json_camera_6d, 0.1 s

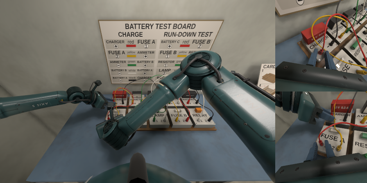R -144 149 468, -38 8 92, 87 -31 39, 25. L -157 66 571, 57 24 79, 64 47 -60, 25. Base. Head 0 38. Camera 469, 0 -79 -62
{"right": {"position": [-0.144, 0.149, 0.468], "rotation": [-0.315, -0.948, -0.050, 0.868, -0.309, 0.389], "gripper": 0.025}, "left": {"position": [-0.157, 0.066, 0.571], "rotation": [0.518, -0.848, -0.112, 0.642, 0.472, -0.605], "gripper": 0.025}, "base": [0.000, 0.000, 0.000], "head": [0.002, 0.664]}

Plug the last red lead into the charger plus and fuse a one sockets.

{"right": {"position": [-0.143, 0.148, 0.466], "rotation": [-0.315, -0.948, -0.050, 0.868, -0.309, 0.389], "gripper": 0.025}, "left": {"position": [-0.158, 0.065, 0.569], "rotation": [0.518, -0.848, -0.112, 0.642, 0.471, -0.605], "gripper": 0.025}, "base": [0.000, 0.000, 0.000], "head": [0.001, 0.662]}
